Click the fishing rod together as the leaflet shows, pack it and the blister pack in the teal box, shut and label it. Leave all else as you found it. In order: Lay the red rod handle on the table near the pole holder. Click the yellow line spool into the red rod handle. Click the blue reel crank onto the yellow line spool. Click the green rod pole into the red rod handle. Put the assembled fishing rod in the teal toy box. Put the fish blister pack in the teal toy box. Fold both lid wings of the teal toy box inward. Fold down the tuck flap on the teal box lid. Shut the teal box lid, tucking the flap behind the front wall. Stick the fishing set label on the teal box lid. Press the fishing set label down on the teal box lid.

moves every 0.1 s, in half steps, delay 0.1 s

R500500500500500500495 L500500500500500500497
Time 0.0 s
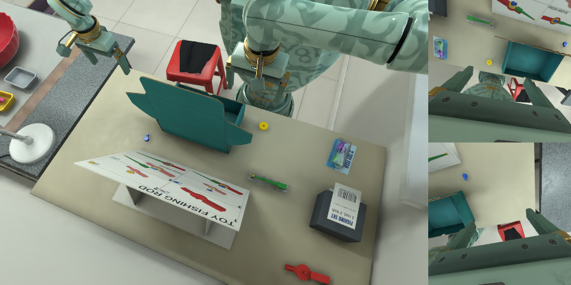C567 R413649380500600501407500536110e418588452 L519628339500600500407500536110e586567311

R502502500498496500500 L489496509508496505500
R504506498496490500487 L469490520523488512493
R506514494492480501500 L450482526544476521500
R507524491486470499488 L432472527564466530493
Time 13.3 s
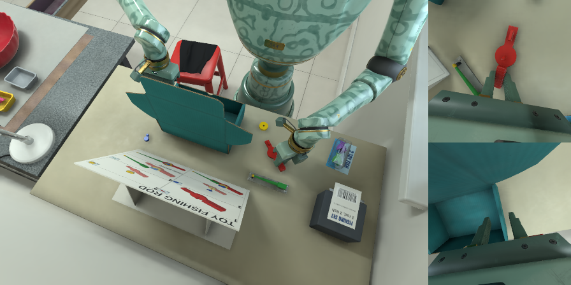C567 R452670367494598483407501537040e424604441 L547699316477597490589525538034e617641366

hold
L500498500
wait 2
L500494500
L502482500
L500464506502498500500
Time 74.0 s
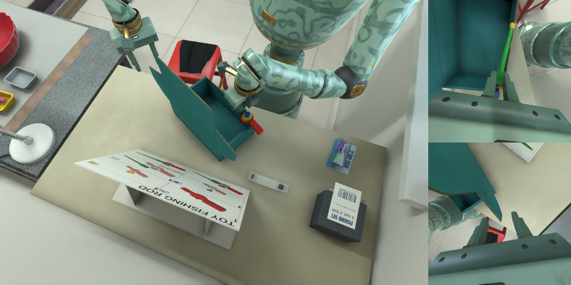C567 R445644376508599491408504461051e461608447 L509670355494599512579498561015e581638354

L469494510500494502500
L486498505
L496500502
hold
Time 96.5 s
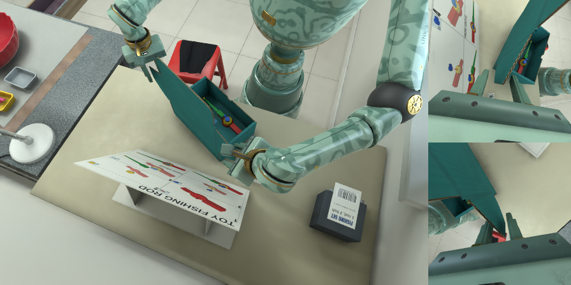C567 R448659376509599491409504460004e467615448 L504659309461580546555481581020e589613319

R500502502 L500498502
L502498504502498500500
R500502502
R500502502496500504500 L502500504504498500500
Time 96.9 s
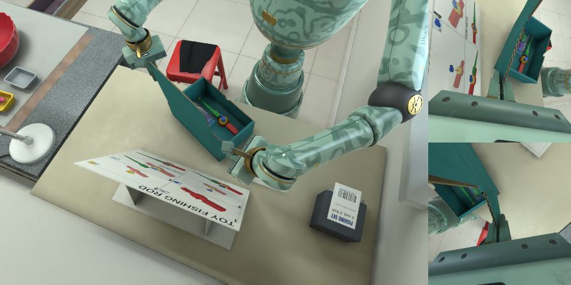C567 R448659376510599492409506460002e466615448 L504659309459580543556485582004e591613320

R500502502 L502500504
R500502502 L504500504506498500500
hold
hold
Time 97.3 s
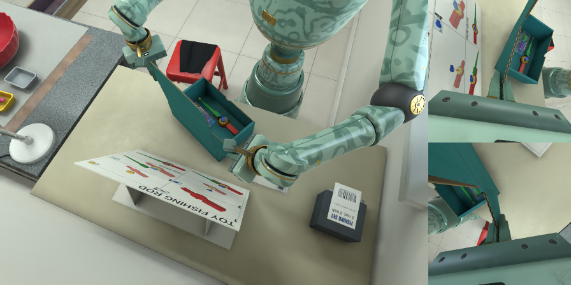C567 R448659376510599492409506459002e466615448 L505659309457581541556488582003e593614320

hold
R502502504496508504500 L504500506508492497500
R506502506496514504500 L507500510506486500500
R509504509496520504500 L511500513506478500500
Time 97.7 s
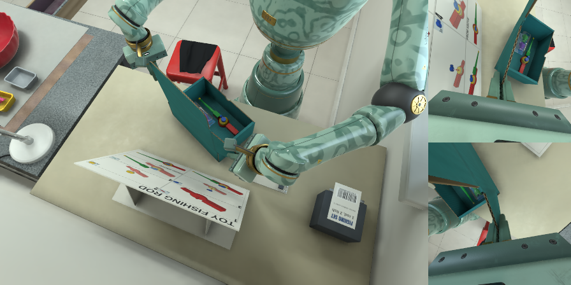C567 R448659377509599492408505461002e466615449 L505659310456581540554488583003e594614320

R513504509496526504500 L513500517506472502500
R515504511496532504500 L514500521504466502500
R517504511498536504500e511522519 L514500523504464502500
R519504511498538502500e513522515 L514500525504464502500
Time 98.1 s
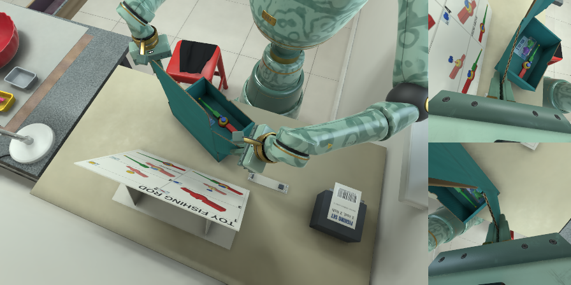C567 R452659378505599489402503481002e468619453 L507659313447581525534492594003e607616323

R519504509498538502500 L512500525504462502500
R519504507498536502500 L508500524504462502500
R518504505500538500500 L506500524502462502500
R520502503500538500500 L502500526502464502500e512524527
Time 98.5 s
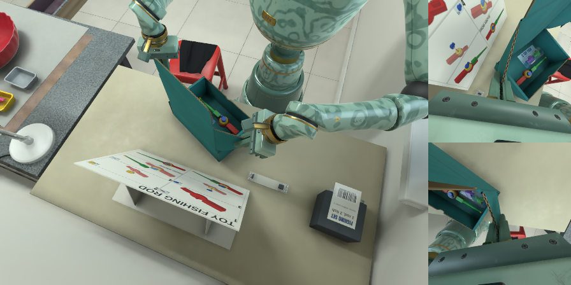C567 R456659379500599487400501507002e470622455 L509659318441580508507496600003e614618326

R520502501500538500500 L500500526500464502500e504530534
R520504499500536500500 L498500526498464502500e497534536
R522504498500536502500 L496502526496464502500
R524504496498534502500 L494502527494466504500
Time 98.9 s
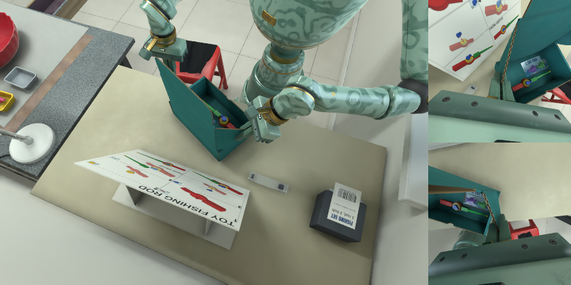C567 R460659379496599487405500531002e472623455 L510659323441580490481498598002e614624332

R524506496496534504500 L494504527494466504500
R526508494494536504500 L494504527495464508500
R526508494492538507500 L494506527493464511500
R524510496490534507500 L494508525493468513500
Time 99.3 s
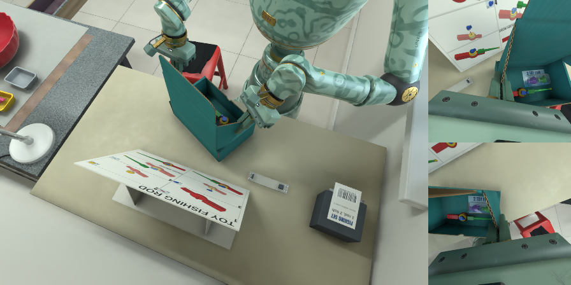C567 R466660378487598485420499559002e477627455 L509660329444576467450501587002e610636349

R522512496489530509500 L496510522491472513500
R520514499487524509500 L498512522489478515500
R518516503485518511500 L501514518489484517500
R516518505483512513500 L503516516487492517500
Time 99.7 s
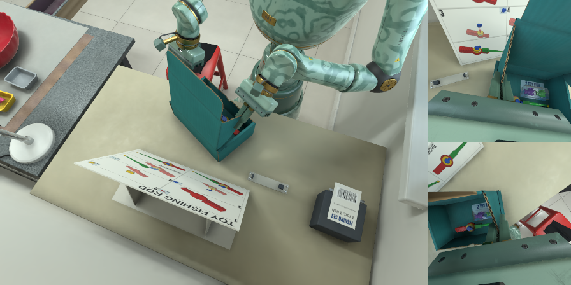C567 R469661377477595480433500574002e480630457 L508662332445568451434500575002e610640360

R515520507483506515500 L505516514485496517500
R513522507485502517500 L505518512485498517500
R511522507485500517500 L505518510483500517500e524494504
R511524507485500517500 L507520508483502515500e522494502
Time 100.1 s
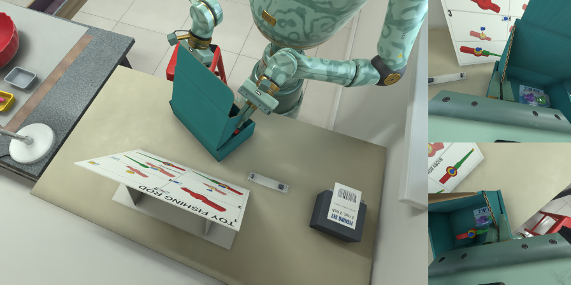C567 R472665378463587468438502578002e483634467 L510666335438551440430497571002e617639365

R509522507485500517500 L505520508483502515500
R509522507487498515500 L505518508485502513500
R506520506487498513500 L502516506487502511500
R506516504491500511500 L502514506491502509500
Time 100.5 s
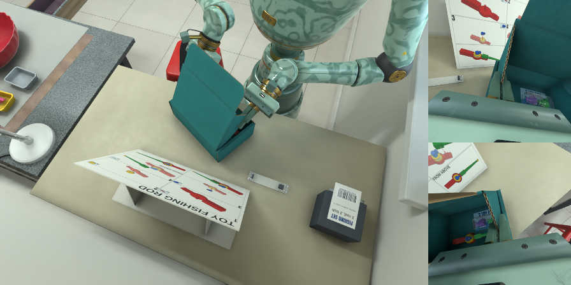C567 R474669380452577458437503578002e483635473 L511670336432535436431497572002e620639367

R506512502494500506500 L500512504494500506500
hold
L498502502498502498500
R502504500
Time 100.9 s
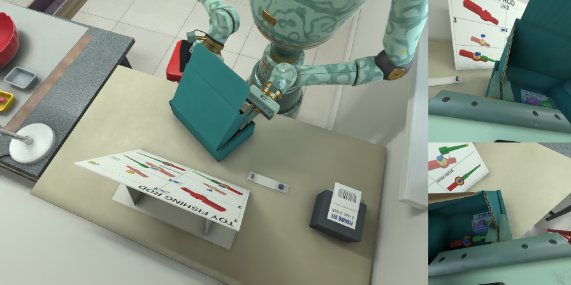C567 R474671380448573455437503578002e484635474 L511672337430529434430496572002e621639369

hold
R502504500500498498522
hold
hold
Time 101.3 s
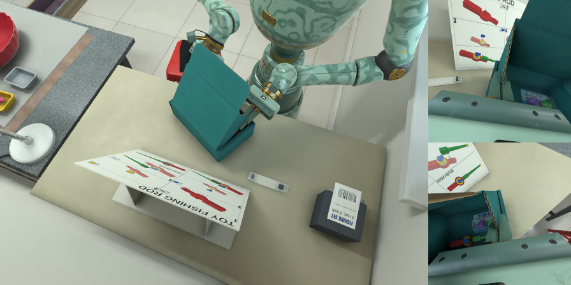C567 R475671380448573455437504577020e484635475 L511672337430529435431496572002e621639368

hold
R500498502
R507490508
R515478515
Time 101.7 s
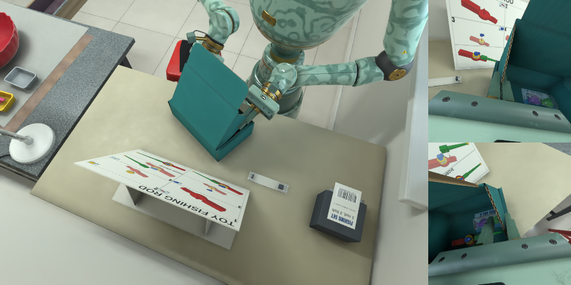C567 R475671380449573455437504577024e484635475 L511672337430530435431497573002e621639368

R526462524
R536448532502498500504
R534440532504488502500e507504518
R526440528508474501510e483490517
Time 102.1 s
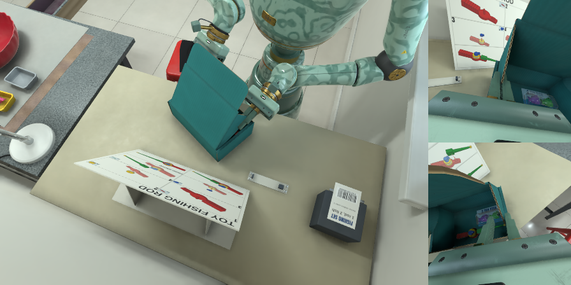C567 R481662386450573454435503576028e487637479 L511672337430530435431497573002e621639368

R509448517514456501500e451472519
R497454510518442503509e425454517
R492456507518436503500e417442514
R494454504518436501509e418436510
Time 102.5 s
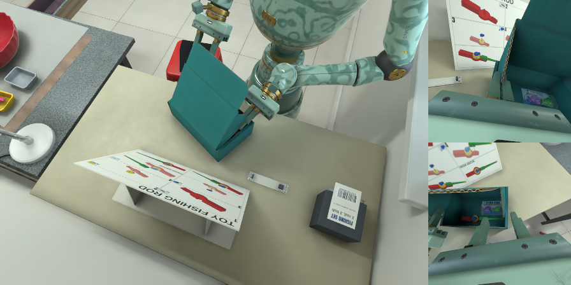C567 R483651390466578447413495549047e473628483 L511672337430530435431497573002e621639368

R496448504520434501500e426432501
R498446502520434501506
R502444496520434501500
R505444486520434501500
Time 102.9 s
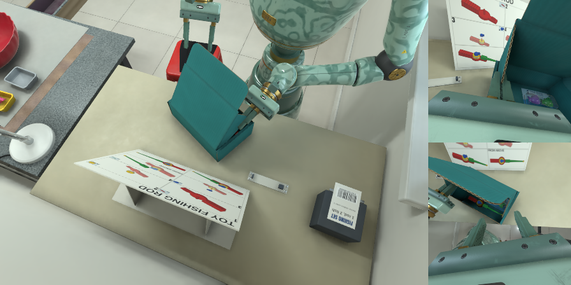C567 R482640390491585448400490501062e459614481 L511672337430530435431497573002e621639368

R510442469518434501500
R515444453518438501500
R517452431516444501500
R520464412514452501503e505462379
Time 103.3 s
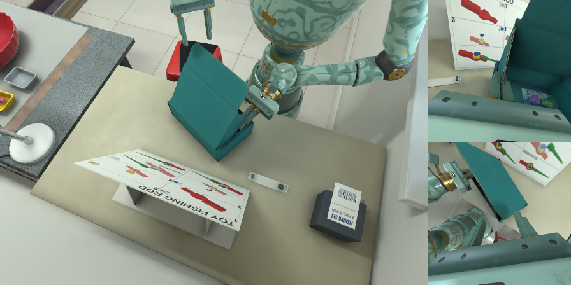C567 R484628382513592462412493453062e452601463 L511672337430530435431497573002e621639368

R519480402510468501500e524476384
R517496401506480500500e537486397
R515514407502490500500
R517530423
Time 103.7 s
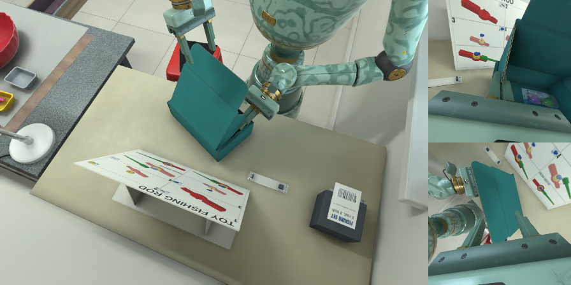C567 R488625361521594473425497434065e459597440 L511672337430530435431497573002e620639368

R521542462496502502500
R526548504
R528548524496502502500
R528544526
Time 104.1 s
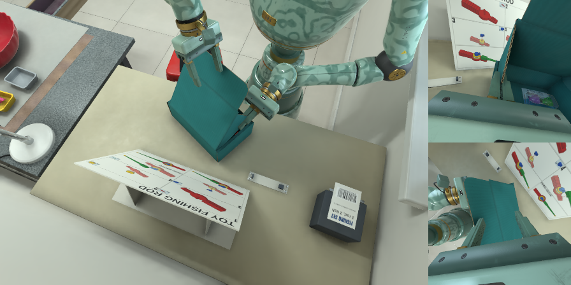C567 R494634355520594472426496433065e463603438 L511672337430529435431497573002e621639368

R526550522
R521556519
R513558513e522542521
R507558508498500502500
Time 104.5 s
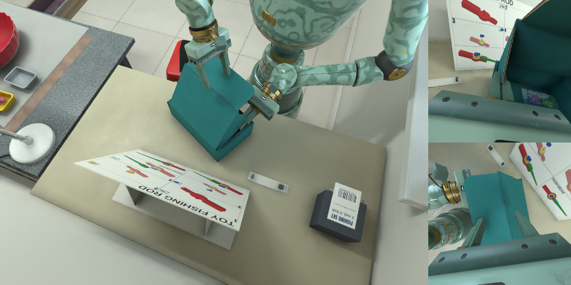C567 R498644359519594471425495434065e466611442 L511672337429528435432497573002e621639368

R500550504
R498538500498500502500
R496526502500502502500
R498520504502502500497
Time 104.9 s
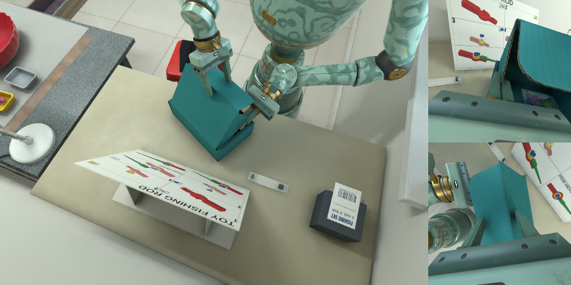C567 R499651359518593469426492433066e468615444 L511672337429528435432497573002e621639368

R500512506
R505504508
R507496510
R509492509
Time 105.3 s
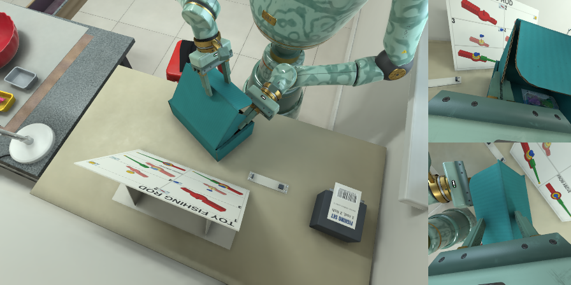C567 R498651360517593469425492434064e468614444 L511672337429528435432497573002e621639368

R507494508
R502498504502500500500
hold
hold
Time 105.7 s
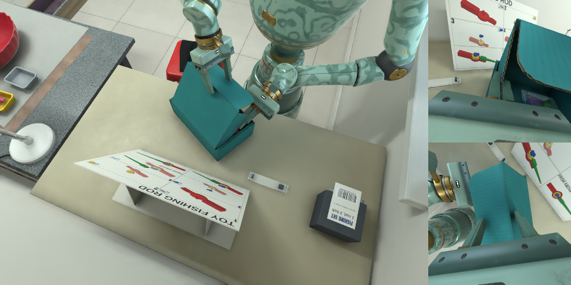C567 R499649360518594469426492434063e468614444 L511672337429528435432496573002e621639368

L500502498500498498520
hold
R500504502
L502500500502498498500
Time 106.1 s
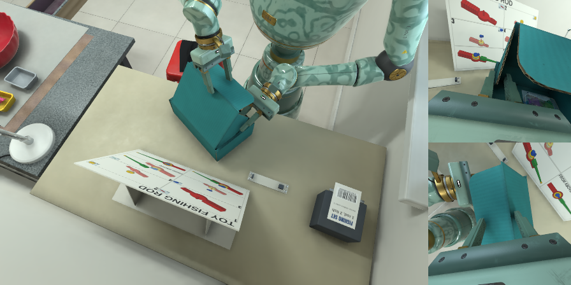C567 R500649360518594470426493433063e468614444 L511672337429528435432497573022e620639368

L504500502
L511500509
L521498519
L539494535
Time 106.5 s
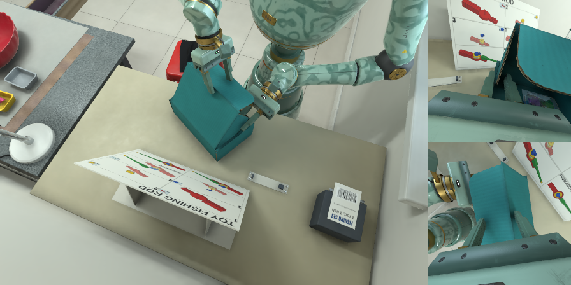C567 R500649361518594470426493433063e468614444 L513672338430529435431497572022e623638369

L551490540500500500503e547484517
L549486513504500498500e546480495
L536484471508502493504
L521484434509502491500
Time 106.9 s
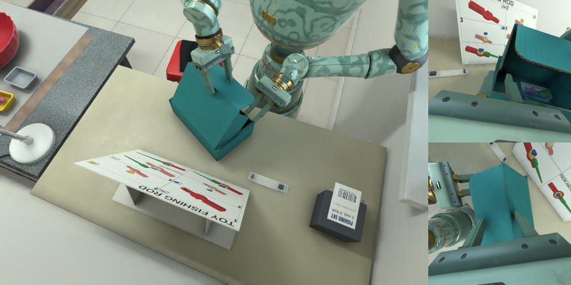C567 R500649361518594470426493433063e468614444 L523669342430532436431496572029e632634368

L510482409511502489508
L497480400515504485500e495468404
L485482403521504482513e480464391
L468488412528504476500e456464389
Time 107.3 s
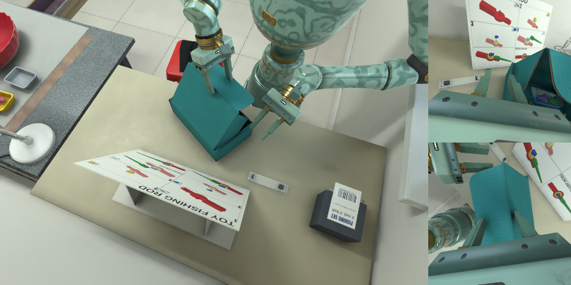C567 R500649361518594470426493434063e468614444 L524666323432545441433495574049e632627349

L454492423536506467518
L442494444545508461500
L434498473551508458514
L430500503553510458500
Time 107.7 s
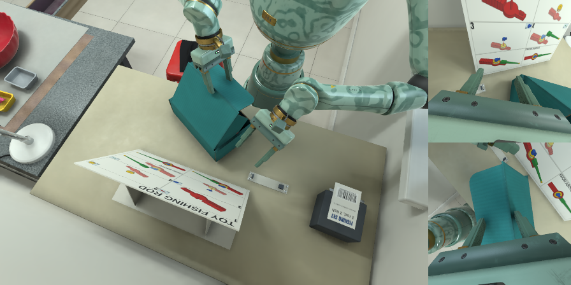C567 R500650361518594470425493434063e468614444 L513664307445574461434490575081e612621329

L428500527553510458500
L421506548549510460500
L418512560544508465500
L416516562534506472500
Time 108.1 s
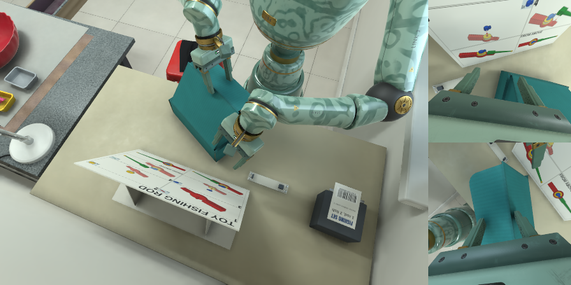C567 R500650361518594470425493434063e468614444 L496665314470595497436482575082e581619326

L416522558527504478503
L418528554521502482500
L423534550517502487500
L453548537510502493500
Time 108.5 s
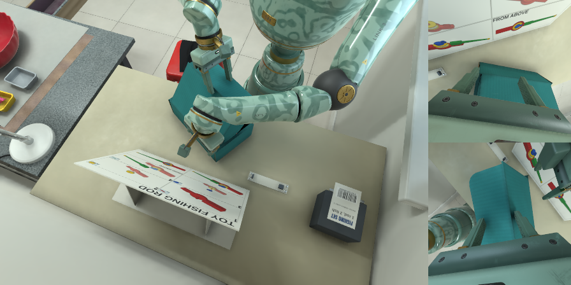C567 R500650361518594470425493434063e468614444 L478670327486598517435478573085e553613335

L486558523504500498500
L507552516
L515536513
L517520513
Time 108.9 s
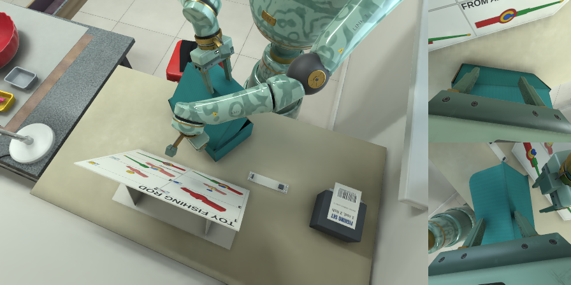C567 R499650361518594470425493434063e468614444 L475681333489597521435477573085e550614340

L517506513
hold
hold
hold
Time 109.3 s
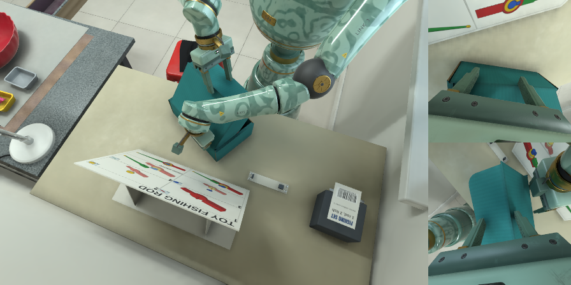C567 R500650361518594470425493434063e468614444 L477682335488597520435477573085e553617339

R500508500498502502500 L502500502
R502518500498504502500
R504526500498504504500
R502530500496504504500
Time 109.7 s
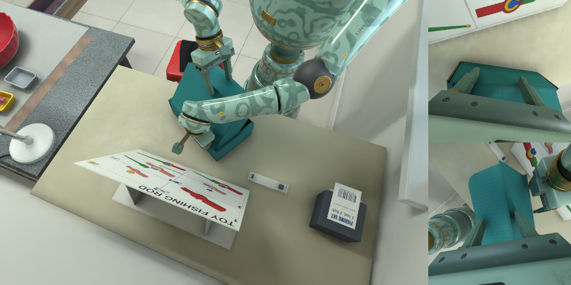C567 R500652361517594469424492435063e469615445 L477683335488597520435477573085e554617339

R502532500494502506500
R498532500493500509500
R496532498489500511500
R492532495487500515500
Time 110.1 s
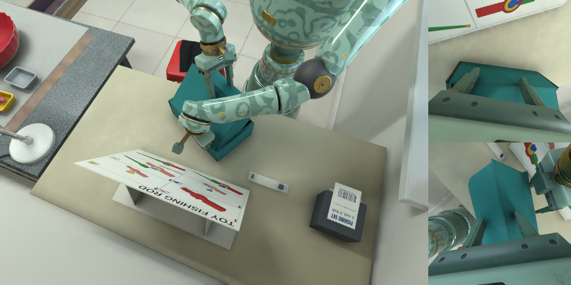C567 R500658361512593465424486436063e471620448 L477682335488597520435477573085e554617339

R489530493485500519500
R489528493485500519500
R496524498485500519500
R502524504485500519500 L502500502500500498500
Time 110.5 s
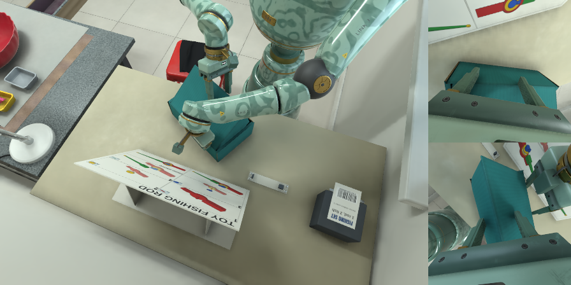C567 R499664360501590456427470438063e473624452 L477683335488597520435477573085e554617339

R504526506485502517500
R504526506485502517500 L500500502
R504522506487500517500
R502516504489500513500
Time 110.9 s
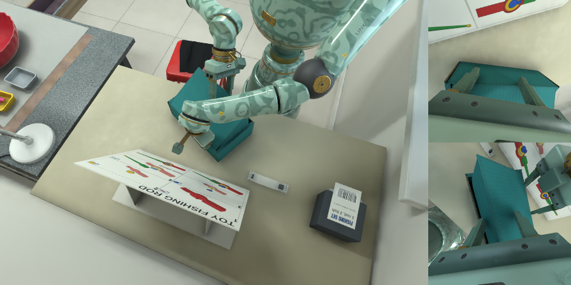C567 R500669361490584447431455443063e476628456 L477683335489597520435478573085e553617339

R502510502493500509500
hold
hold
hold
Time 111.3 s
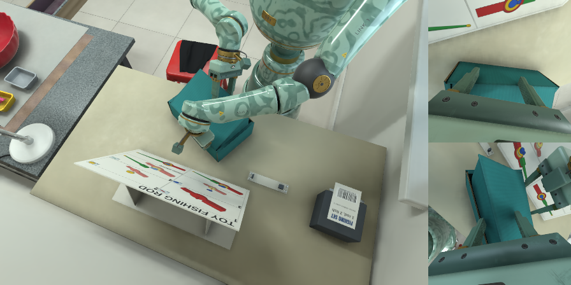C567 R500671361486581444433450445063e477629458 L477683335489597520435478573085e553617340

R500500500506500496503 L500488498
R504502504511500487511 L498472496500500500497
R508502505515500481500 L495450488500496502500
R513500509520500475510 L501436480498490506492
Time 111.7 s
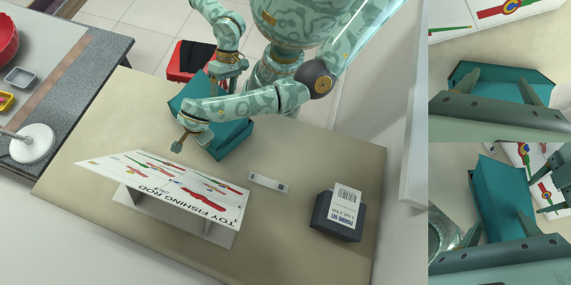C567 R501671362493586450430460441074e476628456 L477677334488597520434477572082e554616338

R515502511524500472500 L524446464497472516500
R517506511524500472506 L549470450496454528492
R519516513524500472500 L562488445494446532500
R519526515522500472500 L563498449492444535492
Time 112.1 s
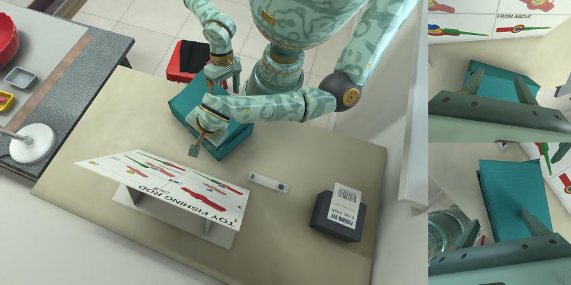C567 R505673364512593466424487437090e475625452 L485669324467594510421467551066e575621330

R513528511517500481500 L557506454492444535500
R506524506509500489500 L555512454492446535491
R504518504 L555518454492446535500
R502514504502500498500 L559520456492444535492
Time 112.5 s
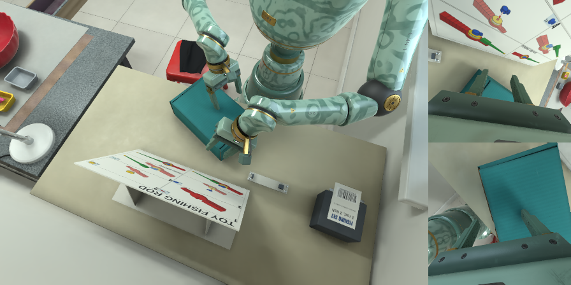C567 R506678366521594473423499436090e477626451 L497672313445582486417447518049e599628334

L561524458492444535500
L563526457492444535496
L569528455492444535500
L577528456492444535500
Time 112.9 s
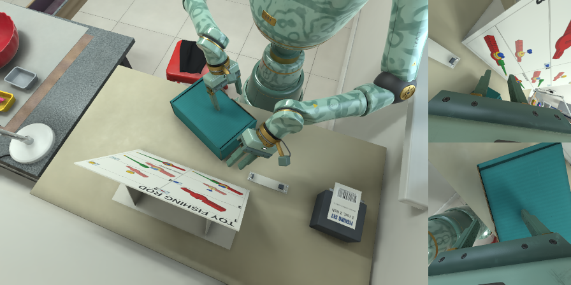C567 R506678366522594473423499436090e477626451 L511677303438565457432428488037e614636351

L587528458490444535500
L595528459490444533500
L602528465492448529500
L606524472494452527500
